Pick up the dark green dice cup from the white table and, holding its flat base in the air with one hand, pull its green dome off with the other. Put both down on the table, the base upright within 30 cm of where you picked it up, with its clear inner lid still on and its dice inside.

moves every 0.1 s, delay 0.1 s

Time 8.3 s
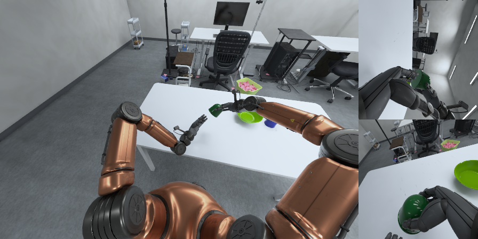C550 R557627376415549518546554571058t512505605i518574606m503577605r489574602e603569277 L535629358570434527478444420081t513510603i518411604m503411605r489410602e445594332

R497485477495501511500 L507504500
R498490484496501508500 L505503500
R499494492 L503501500
L501500500
hold
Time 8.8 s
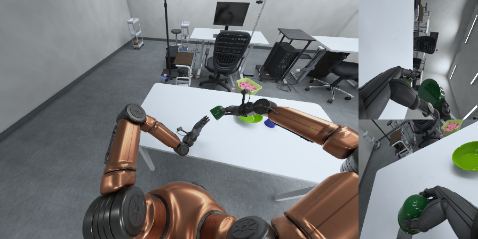C550 R555620365408535517537566565058t512505605i518574606m503577605r489574602e610569268 L538631358570434527478444420081t513510603i518411604m503411605r489410602e448597333

hold
hold
L507498505501501501500
L514495510502503502500
R500500500500500501500 L518492510502503501500
L518490508502502501500
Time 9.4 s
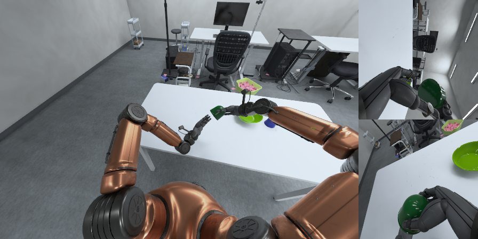C550 R555620365408535517537566565058t512505605i518574606m503577605r489574602e610569268 L541630360572435525477445420081t513510603i518411604m503411605r489410602e450596333

L516490506
L513489505
L507494504
L503499503
hold
